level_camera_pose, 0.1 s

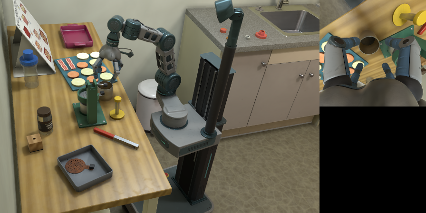R -158 974 1512, -14 98 -17, -76 -21 -62, 95, tips 0 -58 157, 56 0 158, 0 57 157, -57 0 158. Base. Camera 2173, 7 60 80, 99 -11 0
R460744628486598483424479438095t500500500i500500500m500500500r500500500 B500500500

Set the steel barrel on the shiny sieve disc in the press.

R461749630485597479428475435096i501500500m500501500r499500500
